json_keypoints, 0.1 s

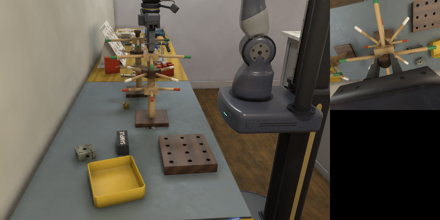R 435 -69 1102, 1 0 -100, -13 99 0, 29. Base. Camera 462 1009 1323, -7 -91 -40, -100 7 1
{"arm": {"points": [434.1, -69.1, 1221.6, 438.2, -94.0, 1101.7, 431.8, -44.9, 1101.4]}, "base": [0.0, 0.0, 0.000]}

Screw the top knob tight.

{"arm": {"points": [434.3, -69.3, 1221.2, 438.8, -103.8, 1101.4, 431.0, -35.8, 1101.0]}, "base": [-0.2, -0.1, 0.000]}
